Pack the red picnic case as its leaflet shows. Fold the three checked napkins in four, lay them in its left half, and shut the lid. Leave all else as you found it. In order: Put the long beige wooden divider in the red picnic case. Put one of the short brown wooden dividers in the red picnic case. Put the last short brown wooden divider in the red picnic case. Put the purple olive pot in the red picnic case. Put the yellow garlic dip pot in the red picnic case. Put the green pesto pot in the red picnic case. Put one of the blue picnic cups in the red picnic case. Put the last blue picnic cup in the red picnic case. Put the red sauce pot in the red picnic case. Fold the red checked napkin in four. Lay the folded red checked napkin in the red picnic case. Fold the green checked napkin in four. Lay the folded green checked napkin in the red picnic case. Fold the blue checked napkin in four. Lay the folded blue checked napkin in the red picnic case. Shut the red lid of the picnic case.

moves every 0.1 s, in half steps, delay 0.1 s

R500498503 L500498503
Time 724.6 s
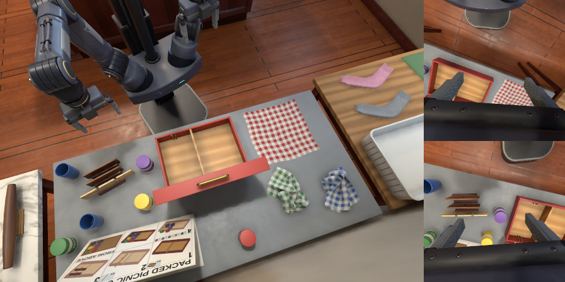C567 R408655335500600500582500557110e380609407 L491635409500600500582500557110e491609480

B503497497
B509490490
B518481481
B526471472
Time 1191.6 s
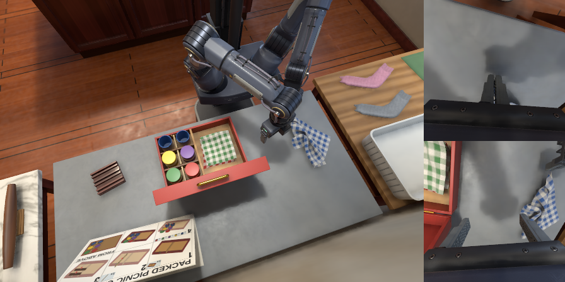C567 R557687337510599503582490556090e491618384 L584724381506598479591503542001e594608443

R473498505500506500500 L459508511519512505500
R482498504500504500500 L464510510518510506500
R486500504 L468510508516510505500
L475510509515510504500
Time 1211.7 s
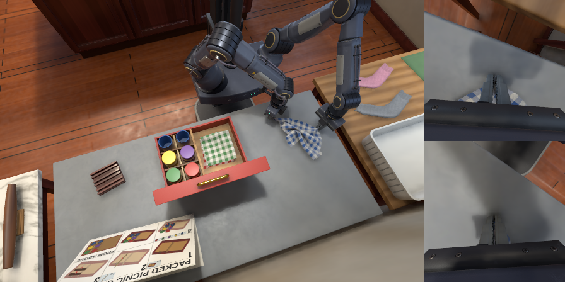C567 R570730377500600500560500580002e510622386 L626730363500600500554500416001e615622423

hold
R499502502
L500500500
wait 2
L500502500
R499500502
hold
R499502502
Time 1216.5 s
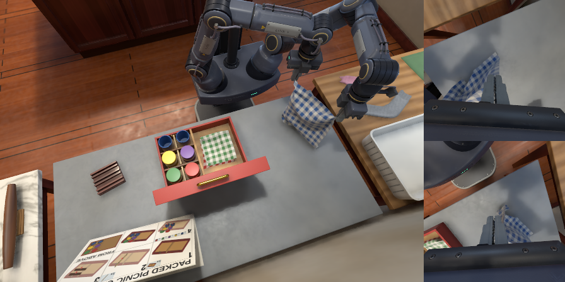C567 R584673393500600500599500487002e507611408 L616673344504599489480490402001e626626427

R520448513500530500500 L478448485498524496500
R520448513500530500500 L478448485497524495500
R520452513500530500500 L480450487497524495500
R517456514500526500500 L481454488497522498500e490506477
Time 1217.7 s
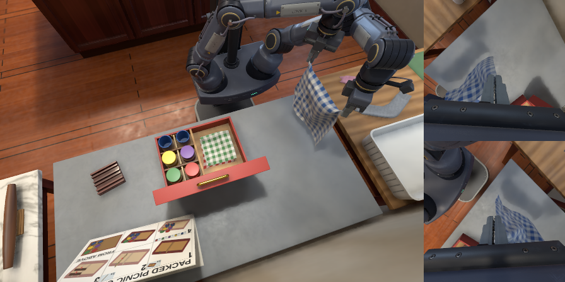C567 R592656397500600500588500453002e517613412 L610656339505599485453489412001e621628418

hold
R496498502 L497500500
R494498501
hold
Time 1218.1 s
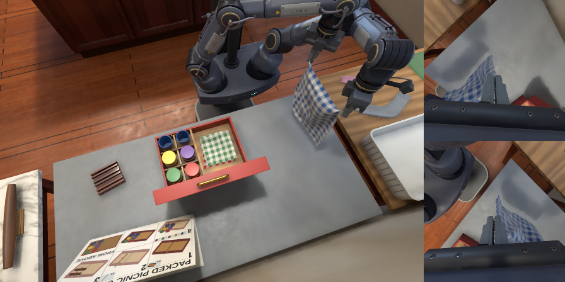C567 R592656397500600500588500453002e516613412 L610656339505599485453489412001e622628418

L496498502
hold
hold
L497498500
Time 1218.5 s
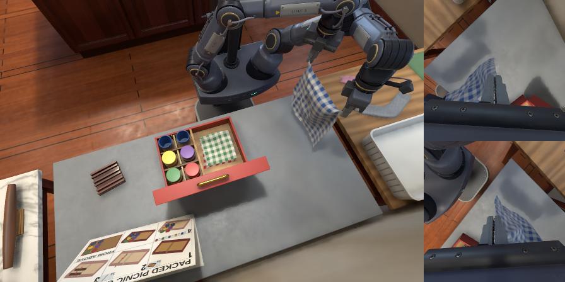C567 R591656397500600500588500453002e516613412 L610656339505599485453489412001e622628419

hold
hold
hold
hold
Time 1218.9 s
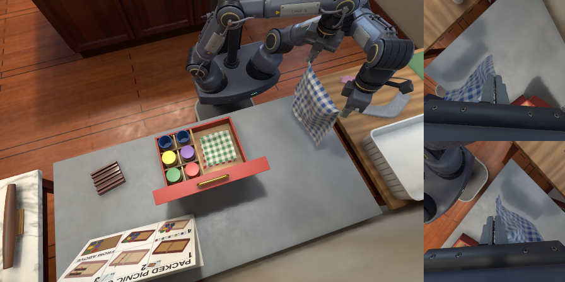C567 R592656397500600500588500453002e516613412 L610656339505599485453489412001e621628418

hold
hold
hold
hold
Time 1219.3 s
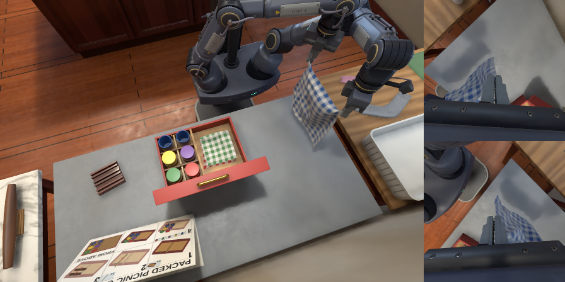C567 R592656397500600500588500453002e516613412 L610656339505599485453489412001e621628418

hold
hold
hold
hold
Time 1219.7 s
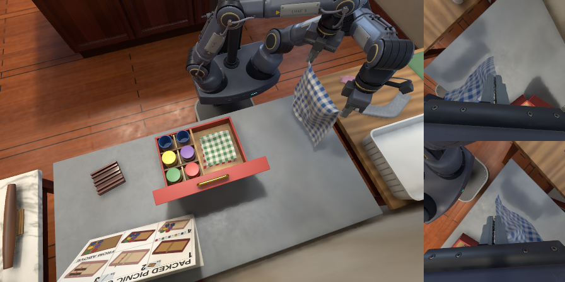C567 R592656397500600500588500453002e516613412 L610656339505599485453489412001e621628418

hold
R496502502 L497502500
R494506501 L494506501
R492512501 L491512498
R489516501 L488514499502500501500
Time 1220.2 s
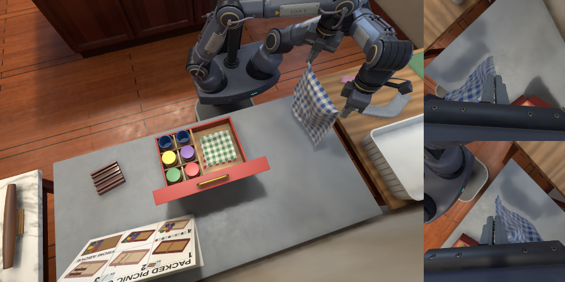C567 R591657397500600500588500453002e515613412 L609657339505599485453489412001e622628419

R486522499 L487520497
R484526498 L485524496502500501500
R481526498 L481528495502500501500
R477528497 L477530494503500500500
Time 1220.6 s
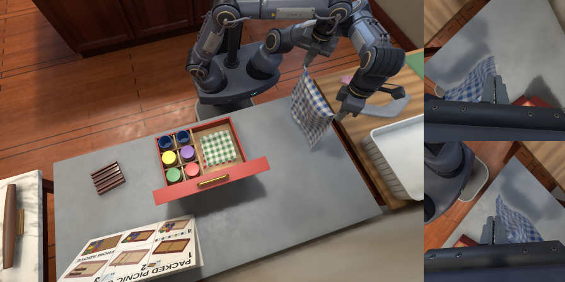C567 R589662396500600500588500453002e511612412 L607662338504599487453490412001e622629417

R472530493 L472530493503500500500
R466532491 L466532491504500501500
R462534493 L463534489
R459536491 L459536488503500502500
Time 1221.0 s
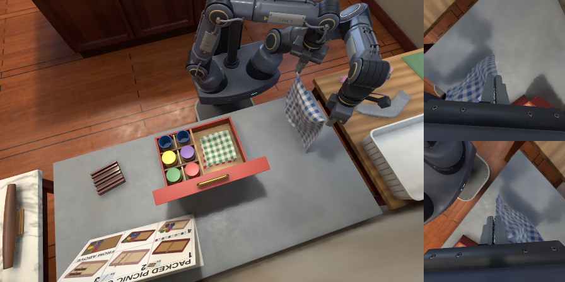C567 R583669394500600500588500453002e505610411 L601669336503599490453493412001e621631414

R457536489 L456536488503500502500
R456538488500500500500 L456536488504500501500
R455538490 L456536488504500501500
R456536491 L457536487
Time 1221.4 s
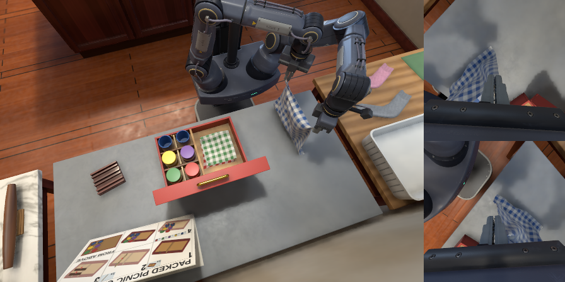C567 R574678392500600500589500454002e497608410 L591677333502600493454495412001e618634408

R459534491 L459536488503500500500e488522470
R460534489 L460536489504500501500
R460534489 L461536488
R459536491 L461534488502500501500
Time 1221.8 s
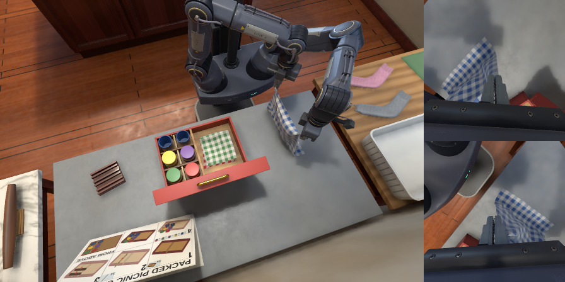C567 R565686389500600500589500454002e491608410 L583686330501600496454497411001e615638402

R459536491 L460534489502500501500
R462534490 L462534490502500501500
R462532490 L463532489503500500500
R462534490 L463534489503500500500
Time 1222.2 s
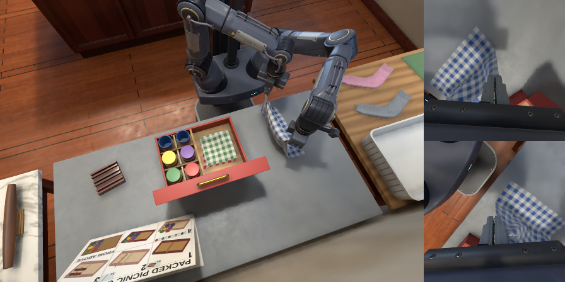C567 R557693386500600500589500454002e487607410 L575693328500600498454498411001e611642397

R465532490 L464532487502500501500
R468528492 L469528488
R472524493 L473522492
R477518494 L478518493
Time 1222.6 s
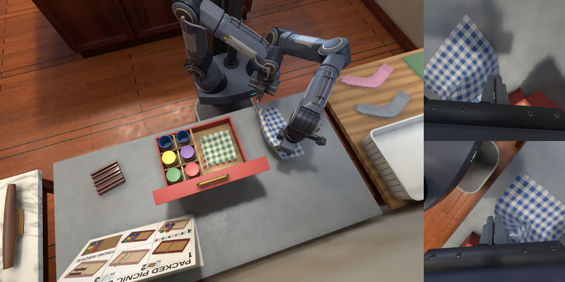C567 R550700384500600500589500454002e483608409 L567700325500600500454500411001e607645392

R485512496 L484512495
R488508499 L490506497
R494502501 L496502499
hold
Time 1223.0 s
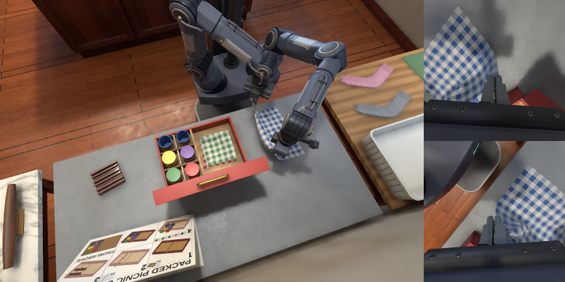C567 R546703382500600500589500454002e482608409 L564703324500600499454499411001e605646391

hold
hold
R502500501 L503500502
R503504500 L506502502
R508510499 L513506503500502500500
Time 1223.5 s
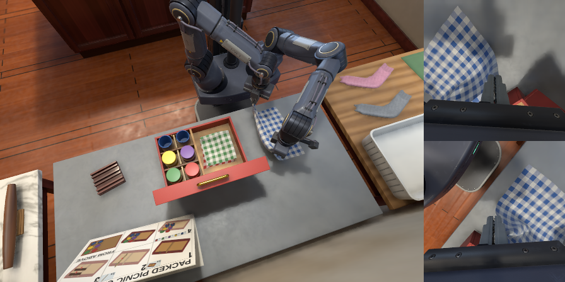C567 R547704382500600500589500454002e483608409 L565703324500600499454499411001e606646391

R516514500 L519510505
R527518501 L529516508
R535522504 L537520508501500498500
R539524508 L545522510e534510509
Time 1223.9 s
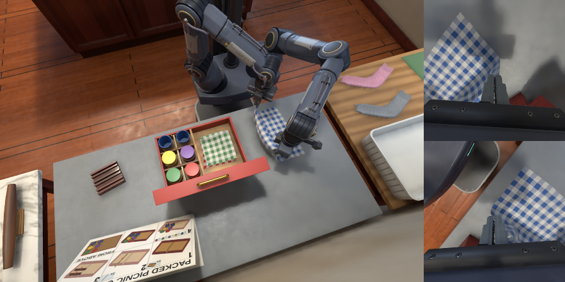C567 R552708382500600500589500453002e490608407 L571707325500600500453500412001e610647393

R543526511 L549524513
R544528512 L549524513
R544530512 L549526513
R543530511 L547528511
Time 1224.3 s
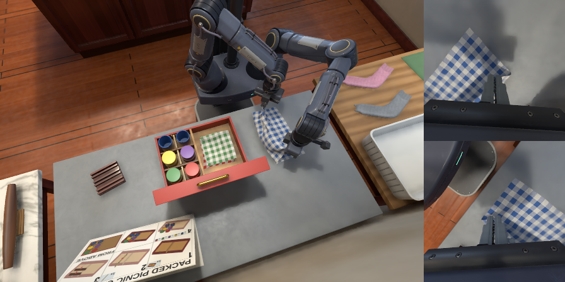C567 R561714384500600500589500453002e500610404 L581712327500600500453500412001e618648396

R543530511 L546528513
R541528512 L543526513
R539528512 L541526512
R534526512 L538526510
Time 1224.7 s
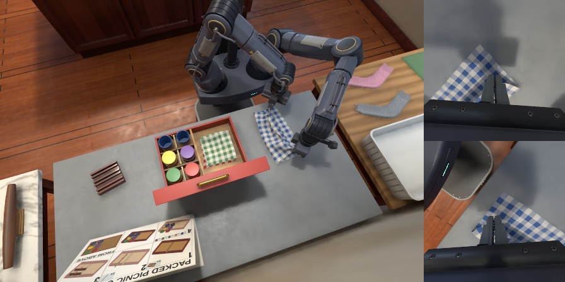C567 R571720386500600500589500454002e511614403 L591719330500600500453500412001e624649399

R531524509 L535526510
R527520508 L530522511
R525520510 L528520509e521514509
R521516509 L525516507
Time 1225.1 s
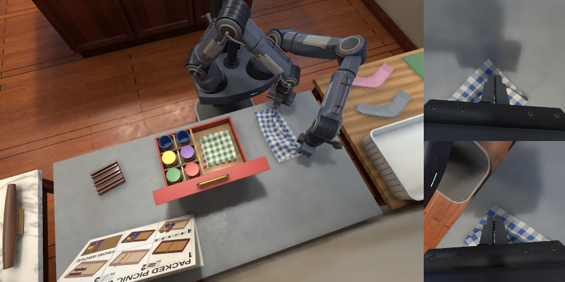C567 R577725388500600500589500453002e518617403 L598724331500600500453500412001e629651402

R517512508 L522516507
R511508506 L518512506
R506506505 L515510507
L509506505
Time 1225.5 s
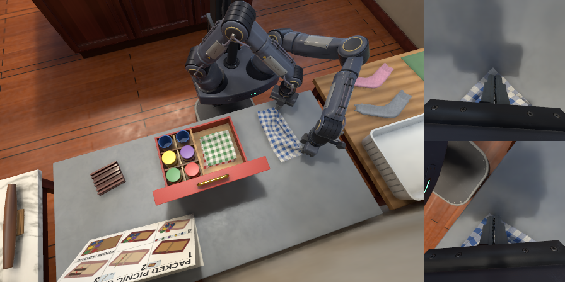C567 R580728389500600500589500454002e521619403 L602727333500600500453500412001e632652403

L505504504
L502502501
hold
hold
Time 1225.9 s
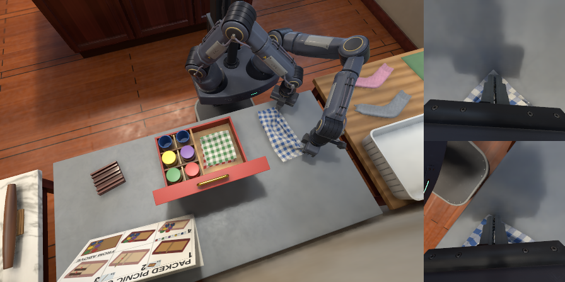C567 R580728389500600500589500454002e522619403 L603728333500600500453500412001e632652404

hold
hold
R499500502500500500528 L497498500500500500528
hold
hold
L499498502
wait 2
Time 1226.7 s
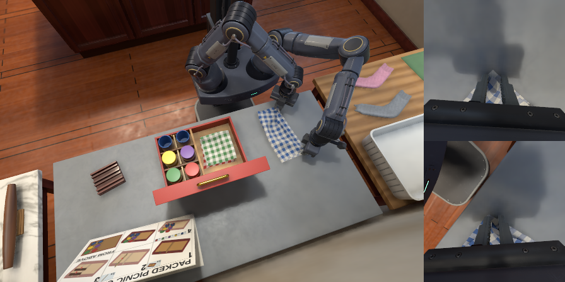C567 R580728389500600500589500454028e522619403 L603728333500600500453500412029e632652404

hold
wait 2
R499494502 L499496502
R498490503 L499492502
R499486504 L500484500
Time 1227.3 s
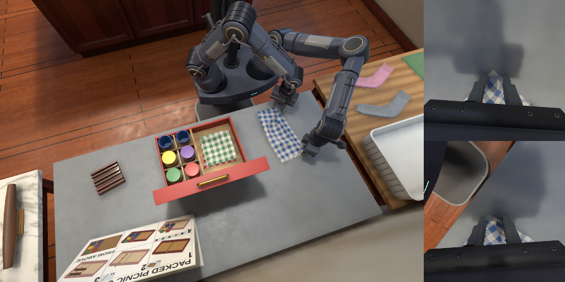C567 R580727389500600500589500454030e521618403 L604728333500600500453500412029e632652404

R499482504 L501480498
R499476504 L501474498
R496472505500498500540 L501470498499498502540
R493472502500492500500 L503470500
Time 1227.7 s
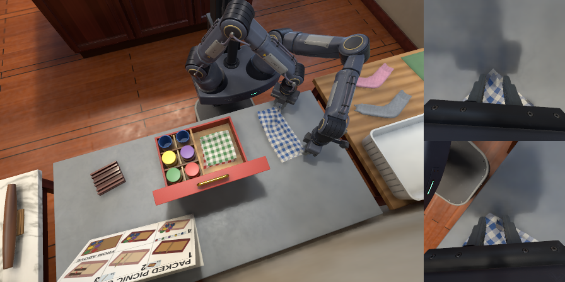C567 R580723390500600500589500454030e519617404 L604723333500600500453500412029e632650405

R487472497498486499500 L503474502500496500500
R479474491500478497500 L505474504500494500500
R471476488500472497500 L503474505499492502500
R468478485500468500500 L505476507499492502500
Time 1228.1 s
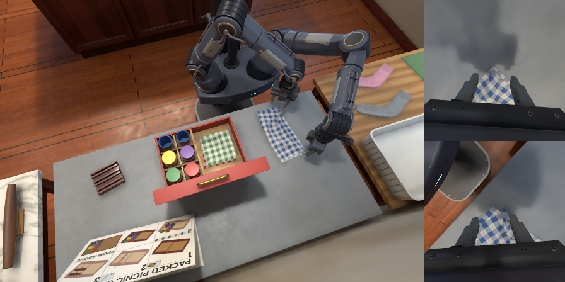C567 R577718388501600500594499466069e512614403 L605718333499600500456499410069e632648407

R467476484498464499500 L505476507502492501500
R465476483500464497500 L505476507502490501500
R464476484500464497500 L505476507499490502500
R465476483500464500500 L507476508499490502500
